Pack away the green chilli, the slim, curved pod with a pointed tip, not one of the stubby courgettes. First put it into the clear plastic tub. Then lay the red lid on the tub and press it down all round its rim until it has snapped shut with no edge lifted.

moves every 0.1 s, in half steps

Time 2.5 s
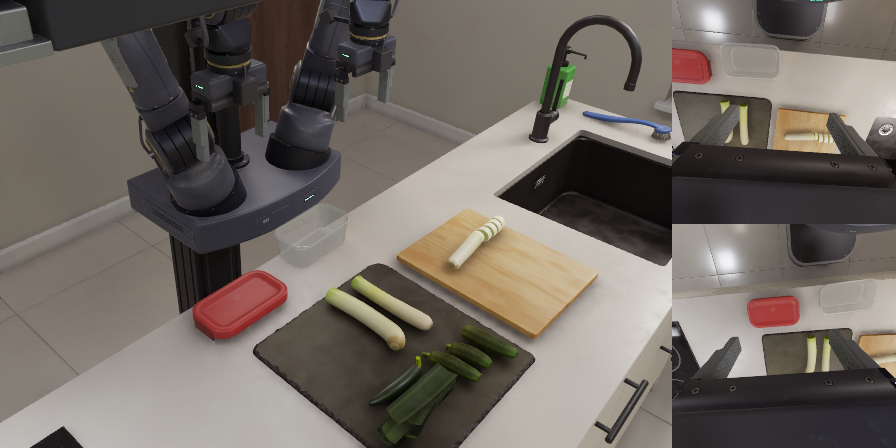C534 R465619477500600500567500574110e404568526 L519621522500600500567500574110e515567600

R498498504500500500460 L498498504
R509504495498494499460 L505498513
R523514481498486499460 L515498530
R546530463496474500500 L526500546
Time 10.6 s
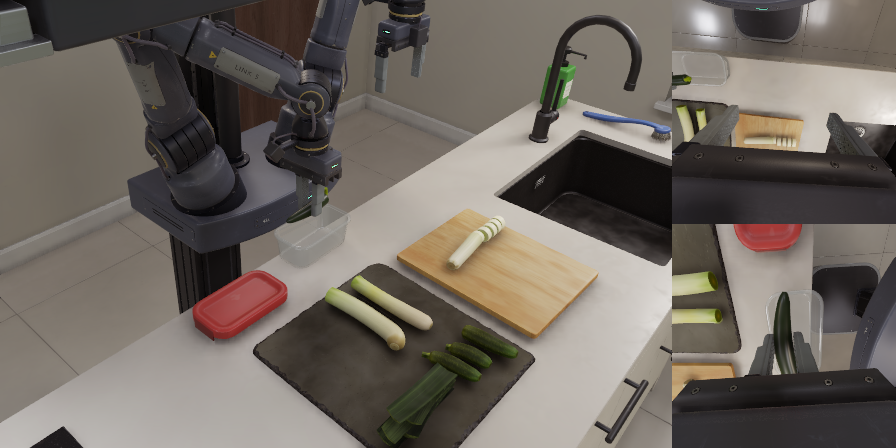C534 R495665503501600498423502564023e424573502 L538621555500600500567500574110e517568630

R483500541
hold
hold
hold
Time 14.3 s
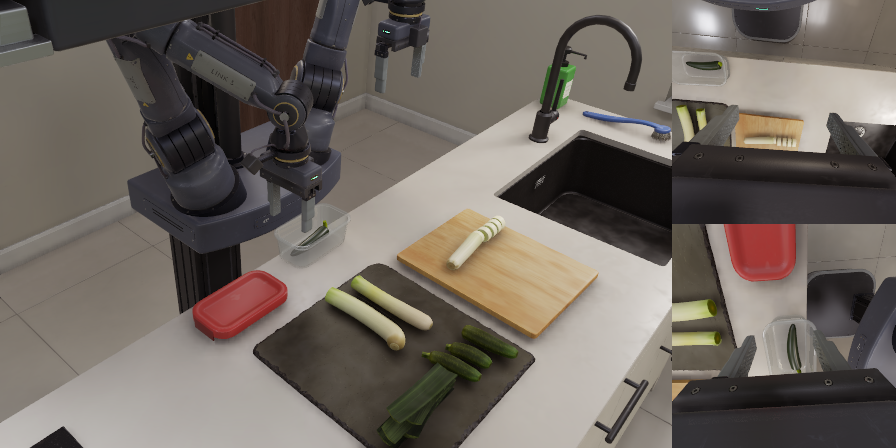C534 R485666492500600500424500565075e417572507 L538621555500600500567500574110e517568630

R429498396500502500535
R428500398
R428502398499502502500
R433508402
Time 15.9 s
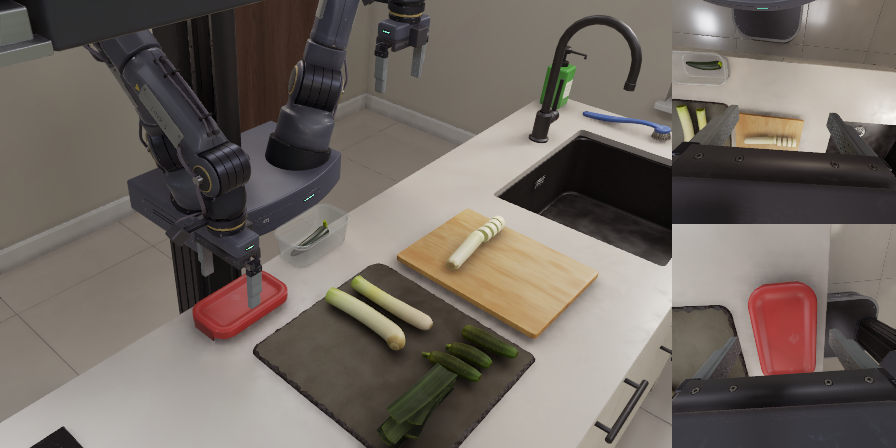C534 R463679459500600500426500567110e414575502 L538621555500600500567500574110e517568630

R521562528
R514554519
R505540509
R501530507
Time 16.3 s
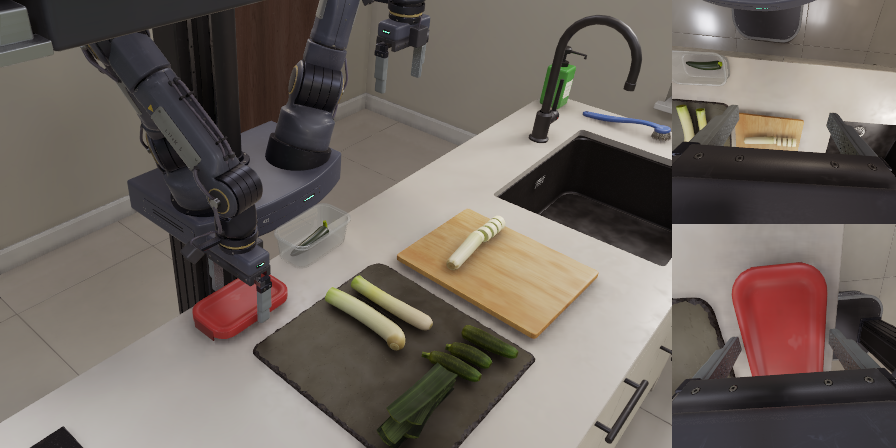C534 R466690462500600500426500567110e418578495 L538621555500600500567500574110e517568630

R500516504
hold
hold
R499498502500500500492
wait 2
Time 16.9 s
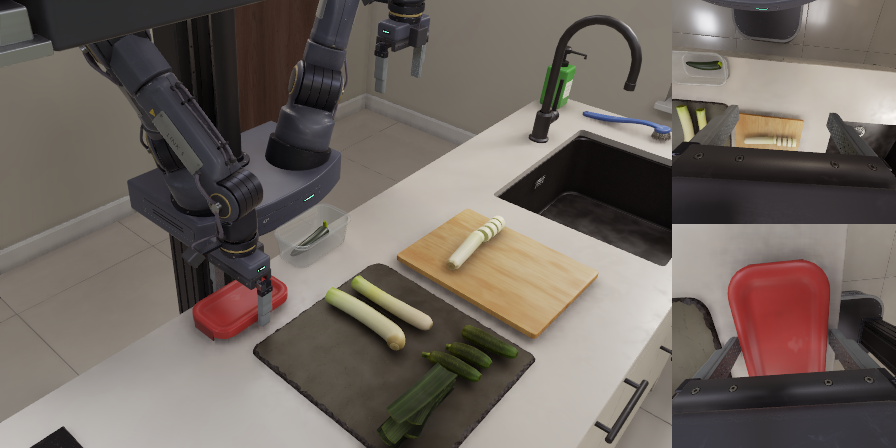C534 R466691463500600500426500567110e419579493 L538621555500600500567500574110e517568630

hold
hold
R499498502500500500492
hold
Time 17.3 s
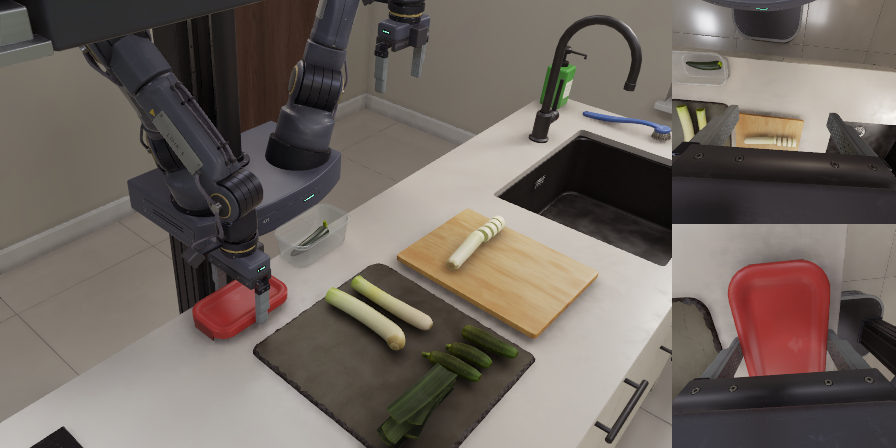C534 R466691463500600500426500567097e419579493 L538621555500600500567500574110e517568630

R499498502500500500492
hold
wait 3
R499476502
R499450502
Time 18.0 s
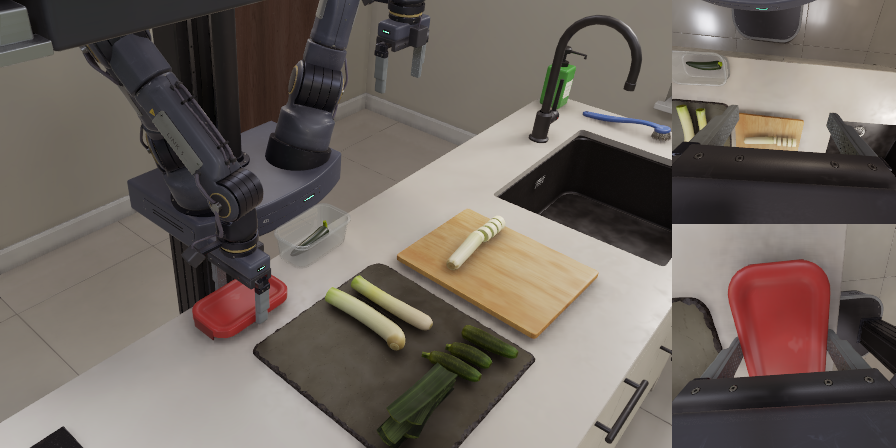C534 R466690463499600500426499567097e418578494 L538621555500600500567500574110e517568630

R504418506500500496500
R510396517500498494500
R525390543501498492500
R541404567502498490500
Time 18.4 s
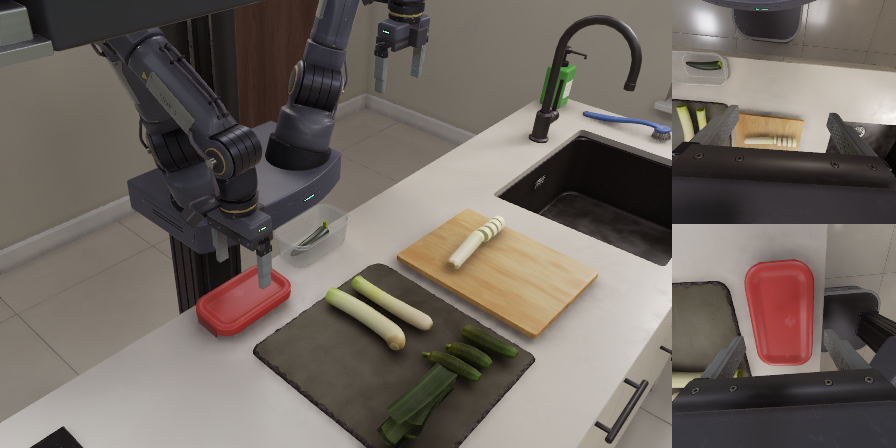C534 R469670466504600500425503566098e413572508 L538621555500600500567500574110e517568630

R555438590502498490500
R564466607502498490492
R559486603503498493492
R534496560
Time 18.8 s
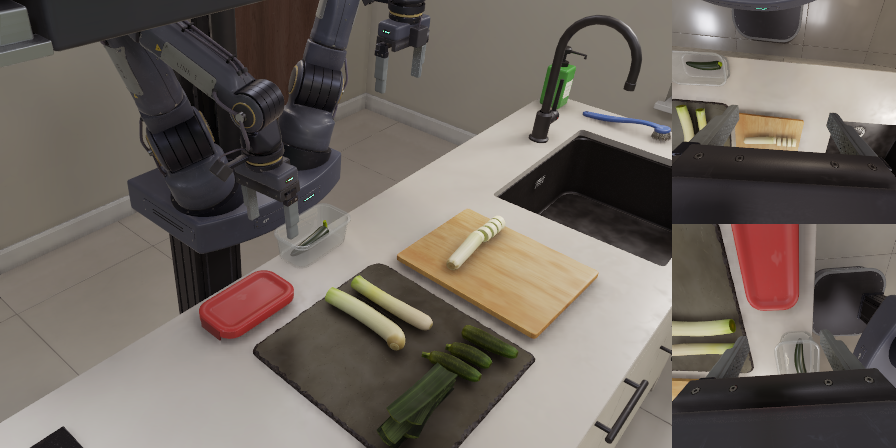C534 R481661486510600501425507565082e411570515 L538621555500600500567500574110e517568630

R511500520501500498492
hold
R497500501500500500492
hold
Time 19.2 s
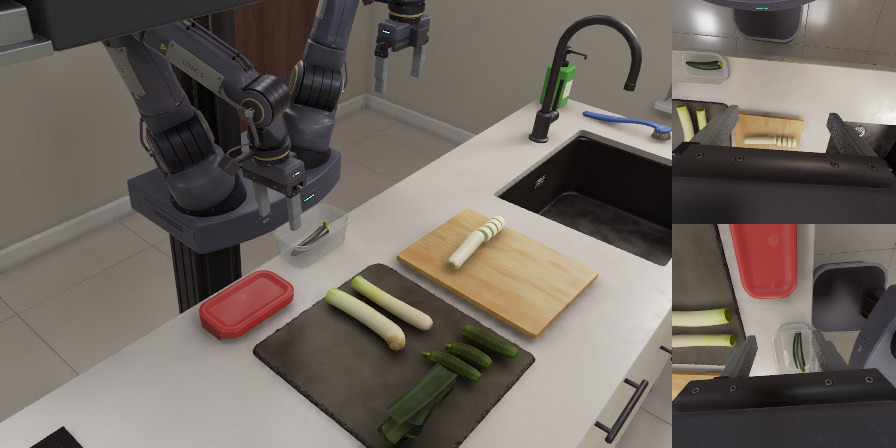C534 R482662488510599501425507565066e411570515 L538621555500600500567500574110e517568630

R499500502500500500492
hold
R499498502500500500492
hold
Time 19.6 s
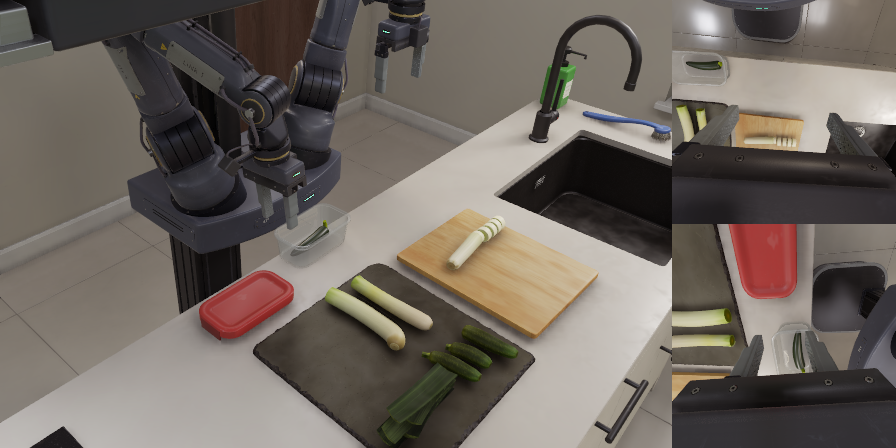C534 R482662488510599501425507566050e411570515 L538621555500600500567500574110e517568630

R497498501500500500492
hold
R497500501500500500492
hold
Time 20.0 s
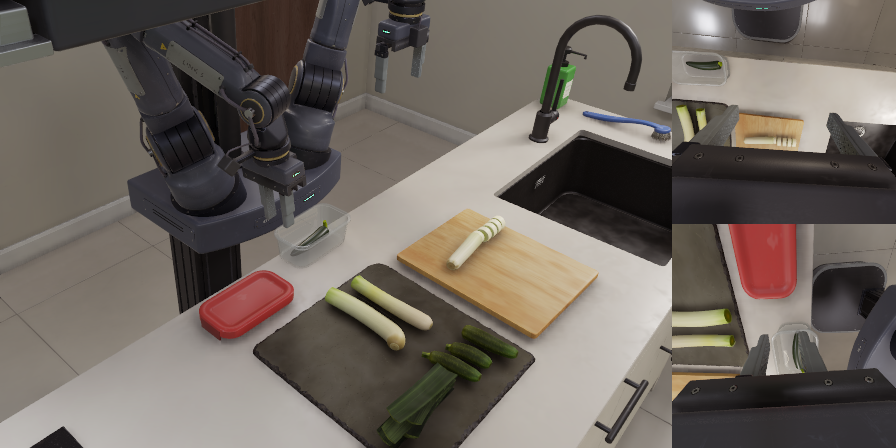C534 R482662488510599501425507566034e411570515 L538621555500600500567500574110e517568630

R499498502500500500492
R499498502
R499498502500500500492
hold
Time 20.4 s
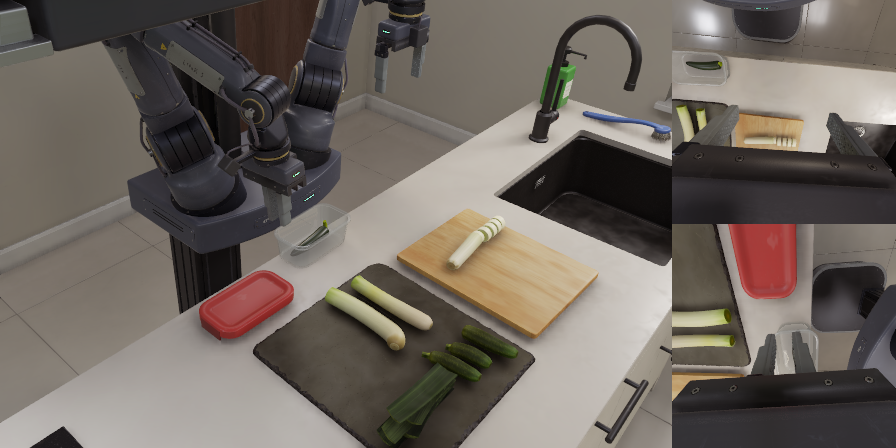C534 R482662488510599502425507566018e411570515 L538621555500600500567500574110e517568630

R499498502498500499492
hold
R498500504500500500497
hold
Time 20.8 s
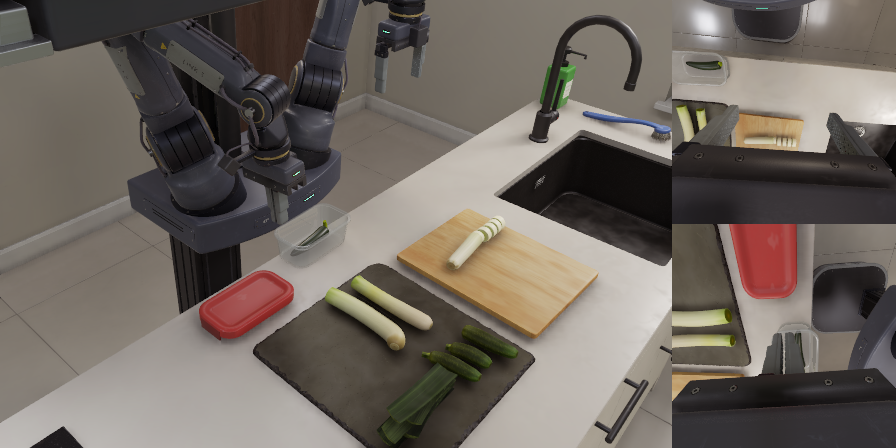C534 R482662488510599501425507565002e411570515 L538621555500600500567500574110e517568630

R498500499500500500540
R490502487500500500540
R481506473499500502540
R470512453500502504540
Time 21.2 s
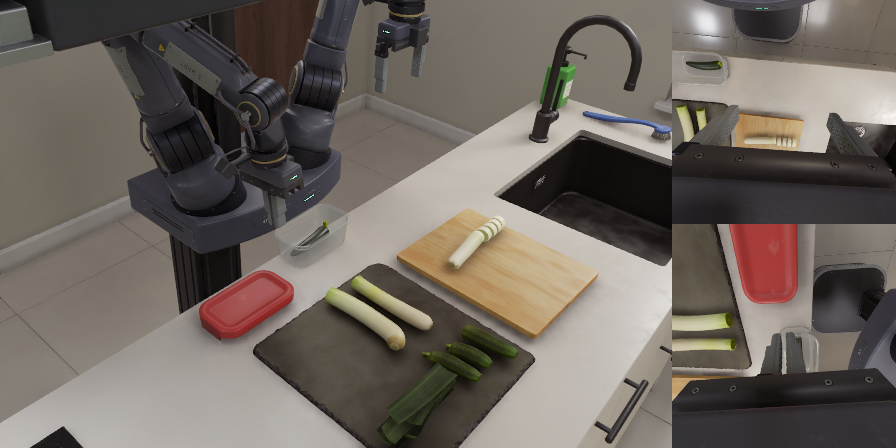C534 R481662485510600501425507565012e411570515 L538621555500600500567500574110e517568630

R459520433500502506540
R451524421499502508540
R447524415499502508540
R448522417497502507540
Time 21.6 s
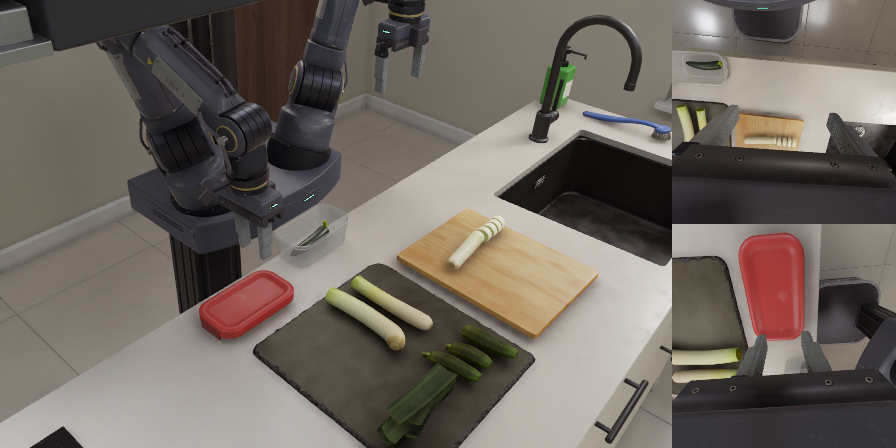C534 R471667469504600501425502567048e413571509 L538621555500600500567500574110e517568630

R455520427497502507540
R465516444498502506540
R478510465498500504533
R485504483499500502500
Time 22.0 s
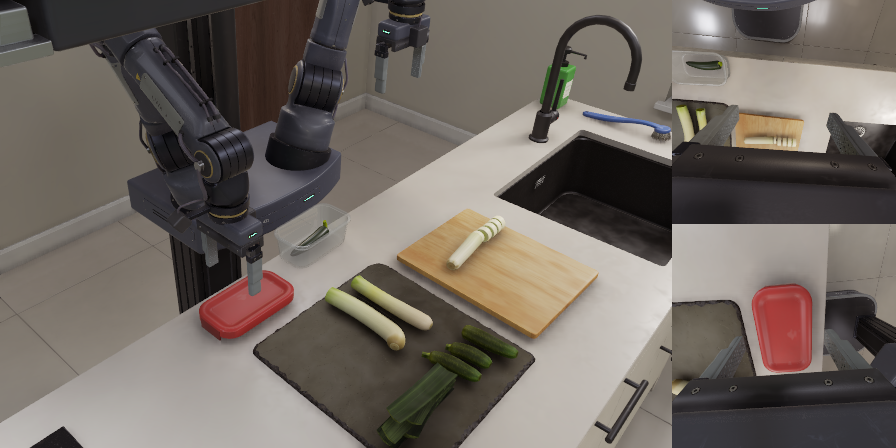C534 R464671457500600500426500567106e414573504 L538621555500600500567500574110e517568630

hold
R499498502
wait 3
R501498503
R500498504
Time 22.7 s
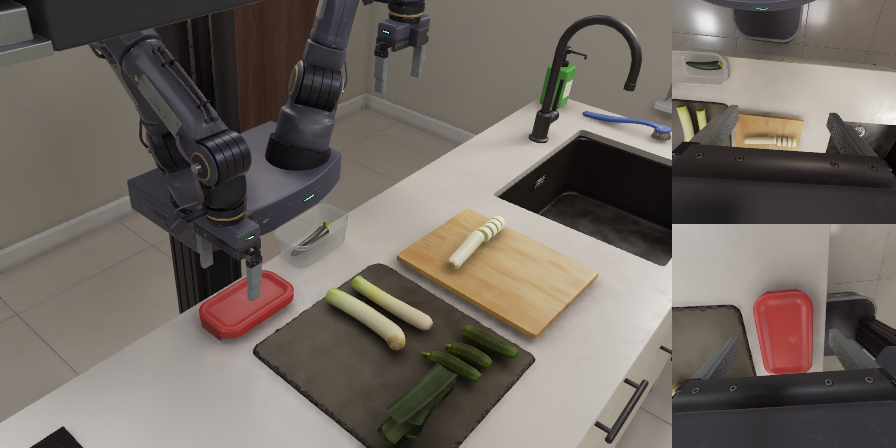C534 R463671456500600500426500567110e414574504 L538621555500600500567500574110e517568630

R500498504
hold
hold
R505514509
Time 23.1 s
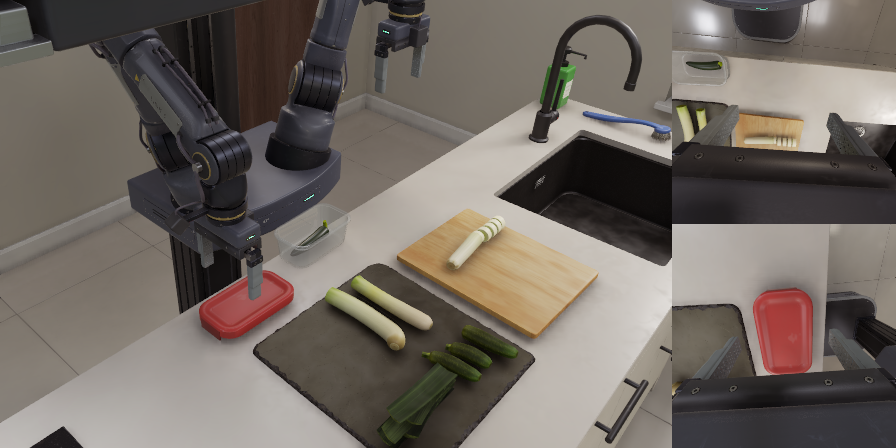C534 R463671457500600500426500567110e414573504 L538621555500600500567500574110e517568630

R513530516
R520552524
R524564530
R520564526
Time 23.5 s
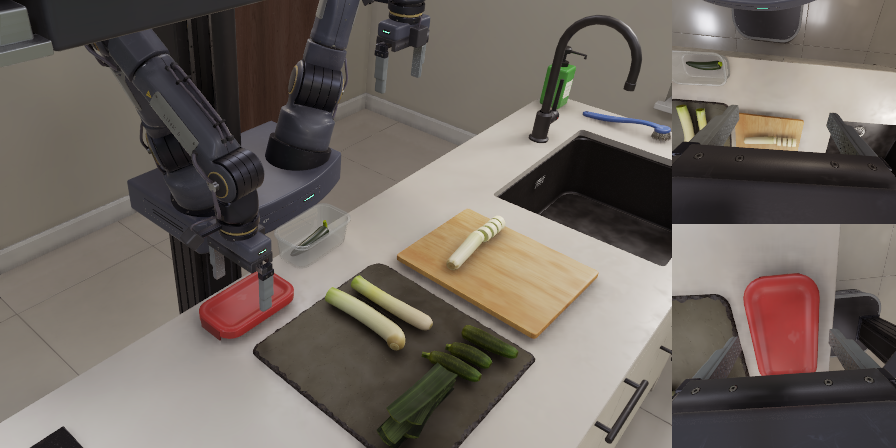C534 R468683461500600500426500567110e417576499 L538621555500600500567500574110e517568630

R512554518
R504542510
R504530506
R501516503
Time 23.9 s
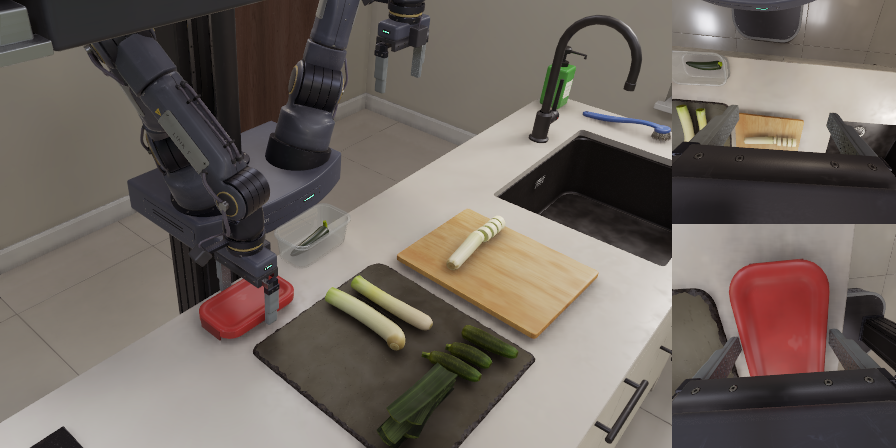C534 R469691463500600500426500567110e420579493 L538621555500600500567500574110e517568630

R499504502
hold
R499498502500500500492
hold
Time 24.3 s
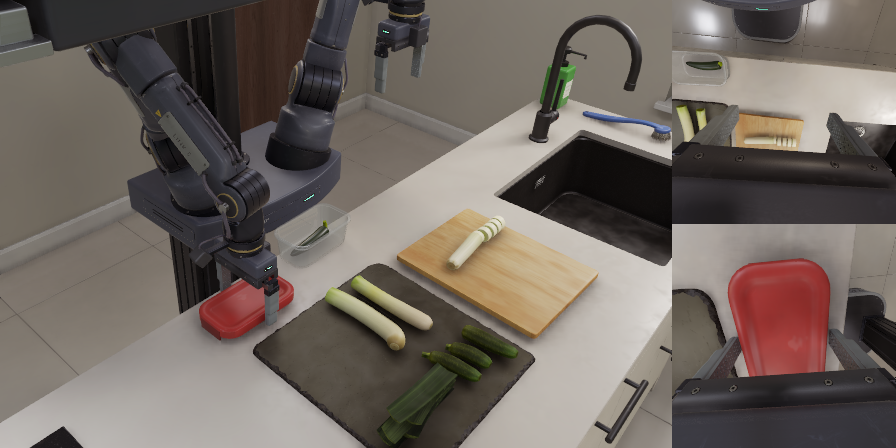C534 R469691463500600500426500567110e420579493 L538621555500600500567500574110e517568630

R499498502
R499498502500500500492
R499498502500500500492
R499498502498500499492
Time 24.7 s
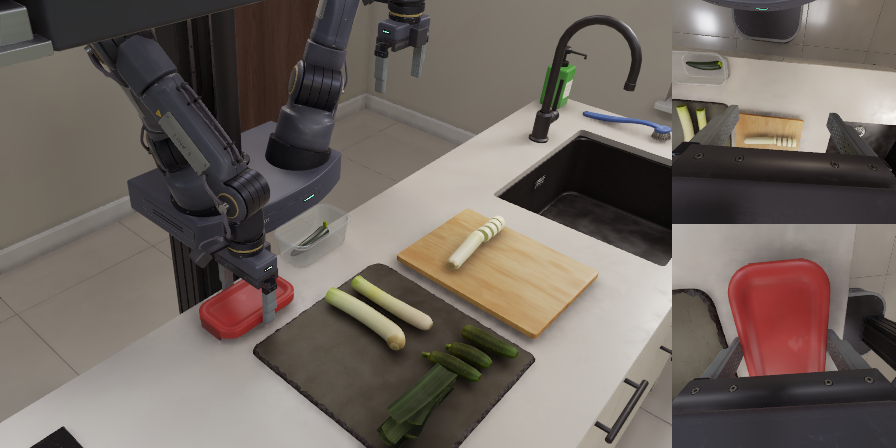C534 R469691463500600500426500567097e421579493 L538621555500600500567500574110e517568630

hold
R499498502500500500492
hold
hold
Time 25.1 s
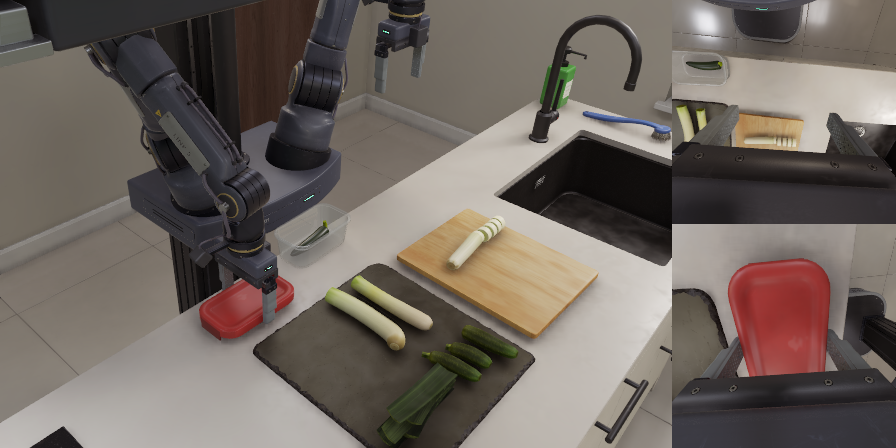C534 R469691463500600500426500567097e420579493 L538621555500600500567500574110e517568630

hold
R499476502
R499452502
R503418508499500497500
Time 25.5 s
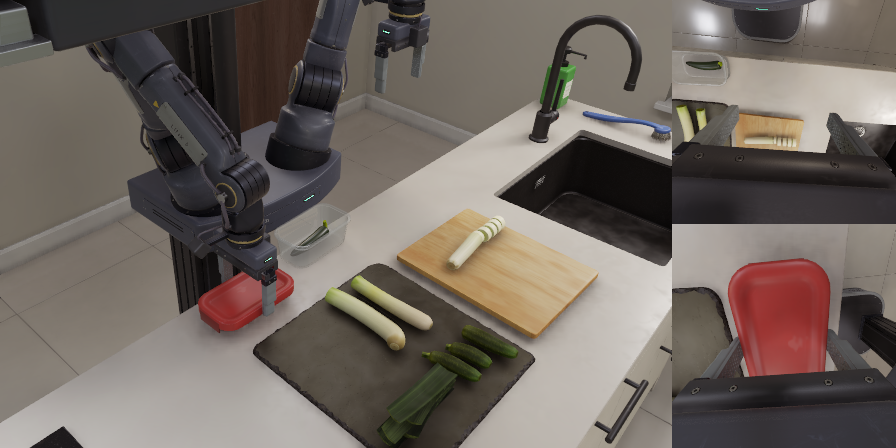C534 R469685463500600500426500567097e419577496 L538621555500600500567500574110e517568630

R509398519500498496500
R522394540501498492500
R536406565502498490500
R549436590502498490500
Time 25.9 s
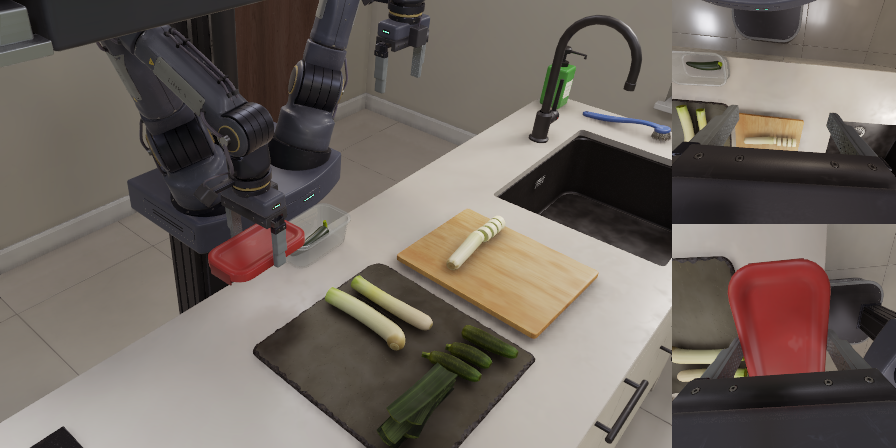C534 R475664473506600500425505566097e413571509 L538621555500600500567500574110e517568630

R555464606501498492500
R559486612501498492500
R562494617501498492500
R559498612501498492500
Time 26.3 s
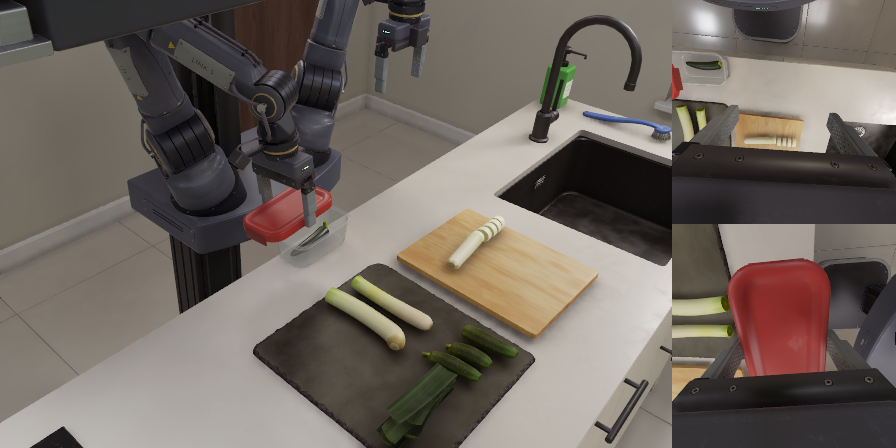C534 R488661496512599500425509565097e412570514 L538621555500600500567500574110e517568630

R553500600502498494500
R539502577502498494500
R527500550
R513500527
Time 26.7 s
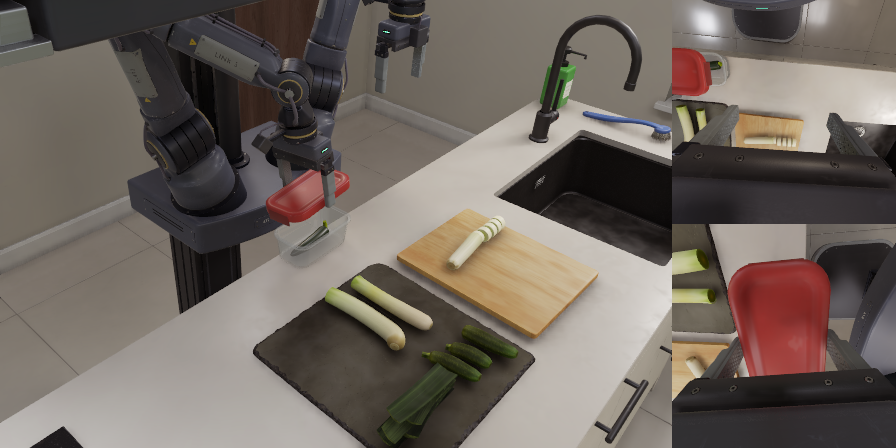C534 R495662510514599501424510565097e416570511 L538621555500600500567500574110e517568630

R505498509501500498500
R499498502
hold
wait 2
R498500499
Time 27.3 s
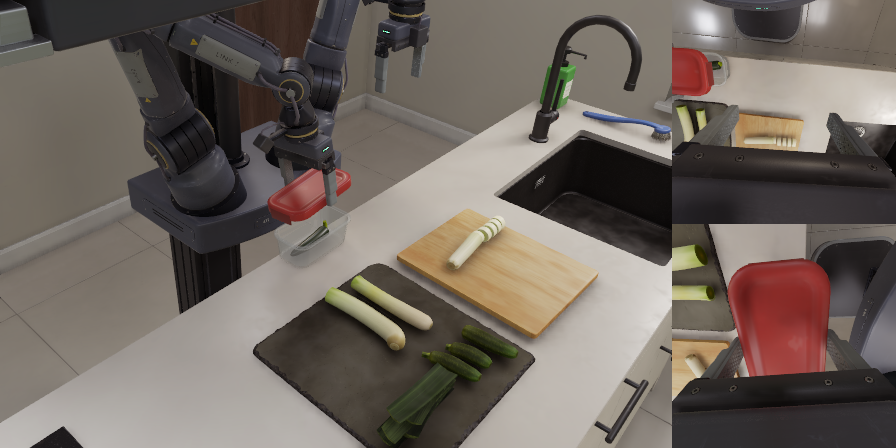C534 R496662510515599502424510565097e416570511 L538621555500600500567500574110e517568630

hold
hold
R497498501
hold
hold
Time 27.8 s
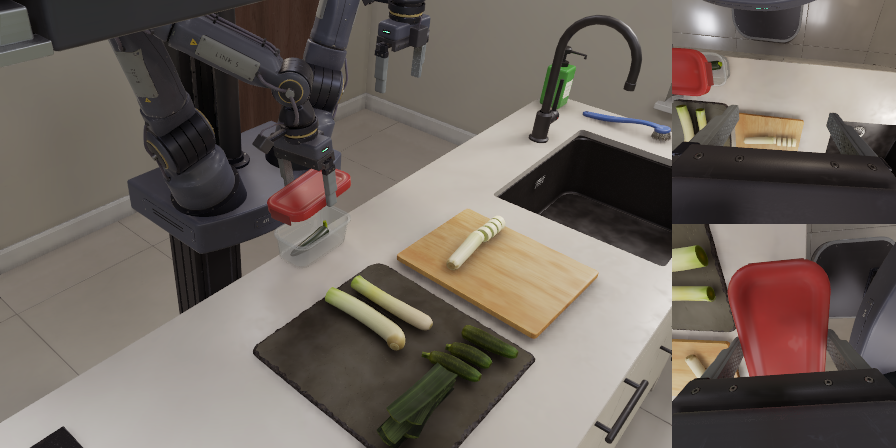C534 R496662510515599502424510565097e416570511 L538621555500600500567500574110e517568630

R497520501
R497540501
R497556501
R499556502e528512464
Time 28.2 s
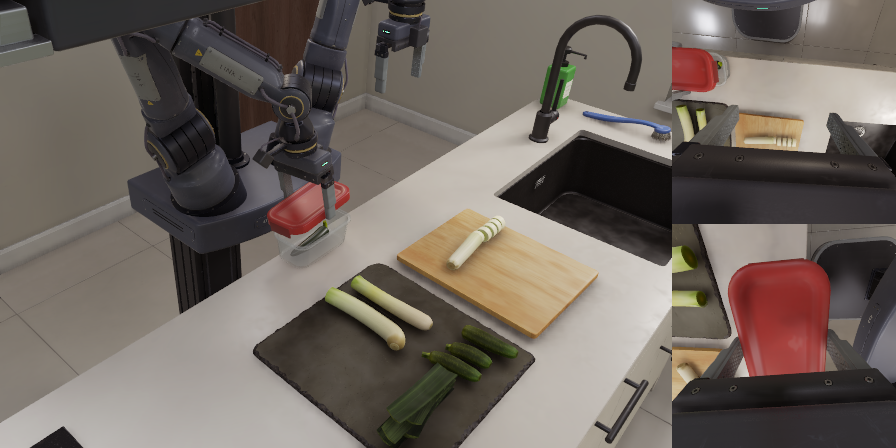C534 R495670510515599502424510565097e419571508 L538621555500600500567500574110e517568630

R498544504
R499528502
R498516504
R500510504
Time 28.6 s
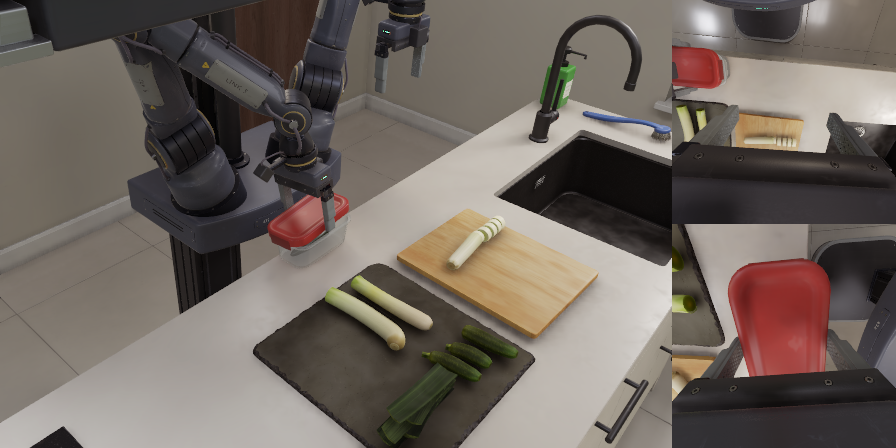C534 R495676510515599502424510565097e423573503 L538621555500600500567500574110e517568630

R505504509
R509502510497500501500
R506504507494500504500
R503506503492500508500
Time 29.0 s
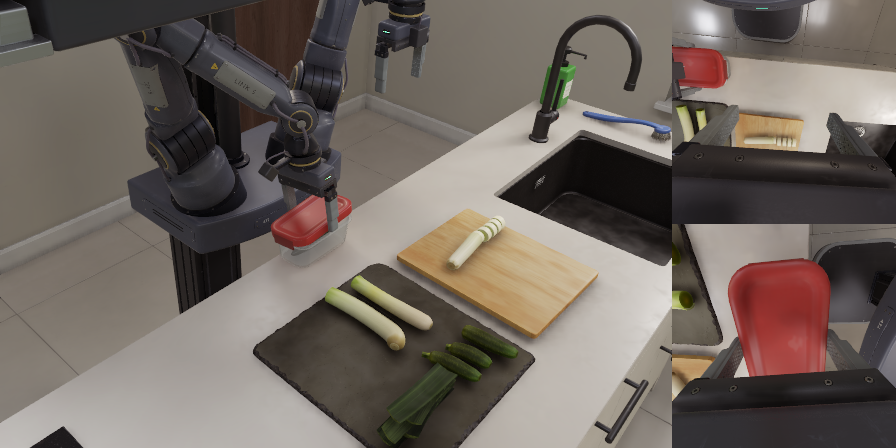C534 R497677511513599499424511564097e426573502 L538621555500600500567500574110e517568630

R499508502490500509500
R500508500490500509500
R503504497493500506500
R507502494498500504500
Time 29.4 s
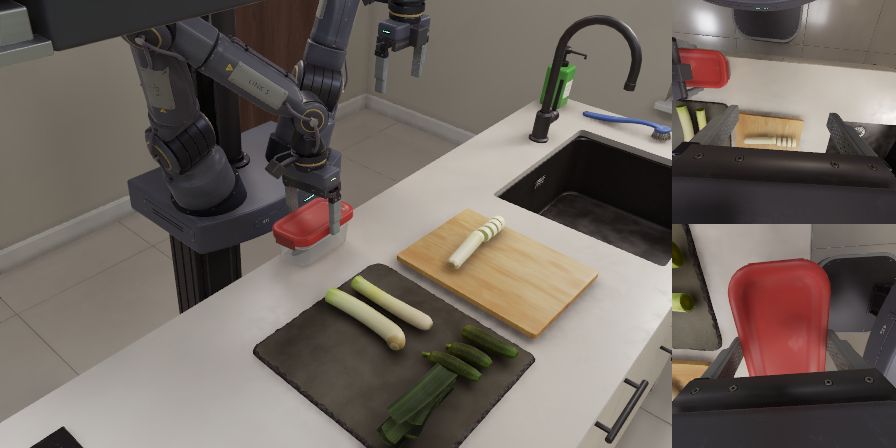C534 R498679511508600494423510564097e432574500 L538621555500600500567500574110e517568630

R504502495504500506500
R500504500507500509500
R499506502509500510500
R499506502508500508500
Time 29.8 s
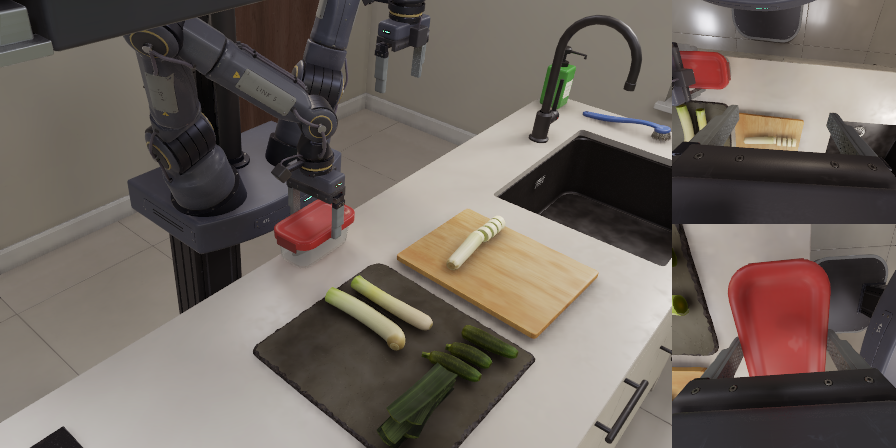C534 R498680510501600499423502564097e435576497 L538621555500600500567500574110e517568630

R497504501505500504500
R497502501
hold
hold
R499500502499500502510
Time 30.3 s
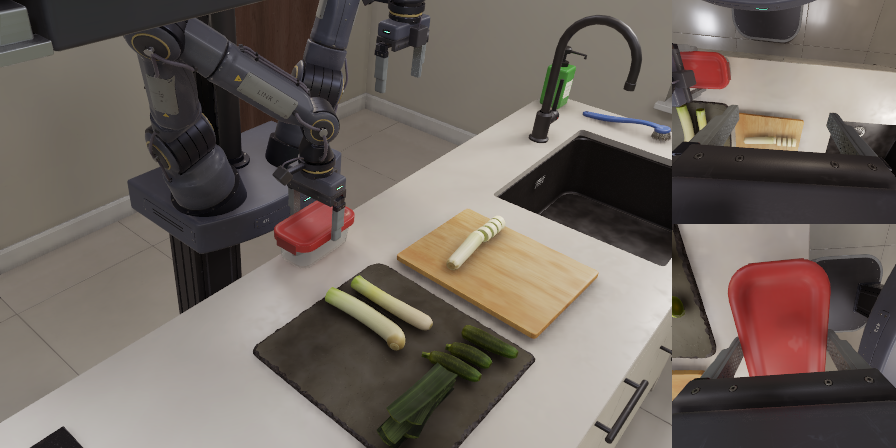C534 R498681510500600500423500564097e436577496 L538621555500600500567500574110e517568630

hold
hold
hold
R497502501
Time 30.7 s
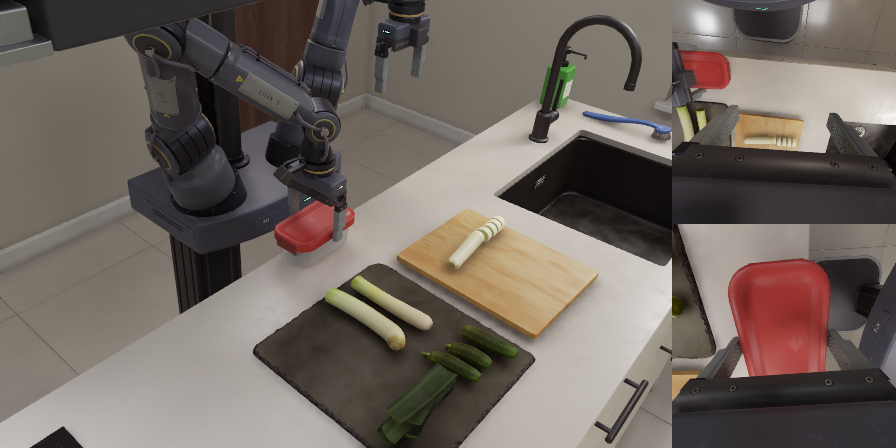C534 R498681510499600500423499564107e436577496 L538621555500600500567500574110e517568630

hold
R497492501
R497480501
R505470509
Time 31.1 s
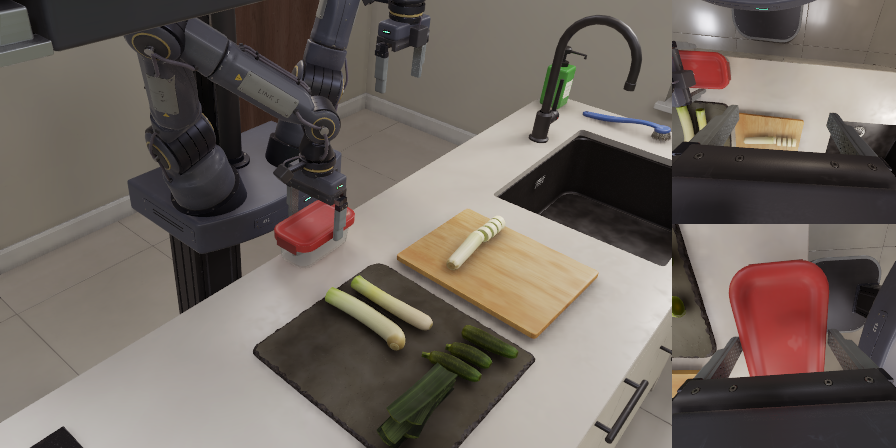C534 R498679510499600500423499564107e435576497 L538621555500600500567500574110e517568630

R518470525
R531478539498500499473
R537490546
R529498538
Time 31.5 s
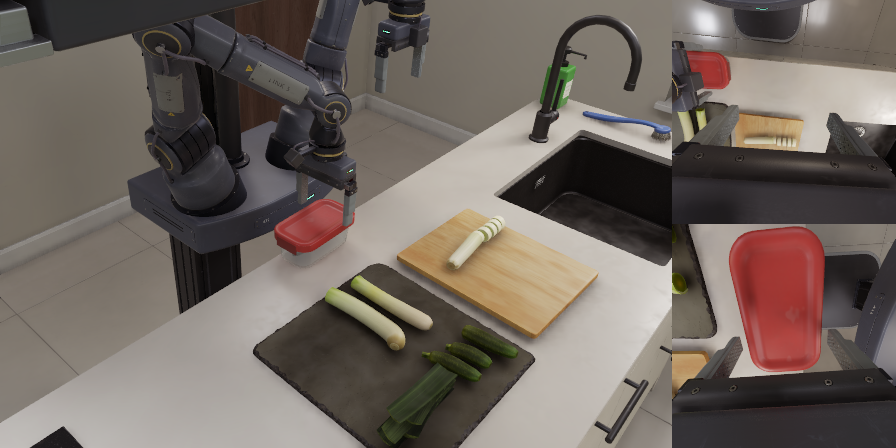C534 R504675517500600499423500564099e440576498 L538621555500600500567500574110e517568630

hold
R502498505
hold
R499498502501500498496
